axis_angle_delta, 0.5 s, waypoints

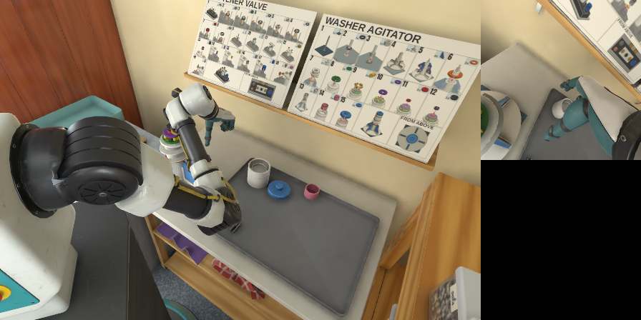R 433 -434 244, 0 0 -100, 63 -78 0, 96, tips 15 -12 123, 24 106 124, 7 106 125, -10 40 66, -22 39 60. Base. Camera -299 -286 820, 70 -22 -68, -27 -96 3

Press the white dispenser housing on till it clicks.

position: -3.9 -15.3 -12.4; rotation: 0.02 -0.01 1.00 19.9; index: 0.0 0.0 0.0; middle: 0.0 0.0 0.0; ring: 0.0 0.0 0.0; little: 0.0 0.0 0.0
base: 0.0 0.0 0.0
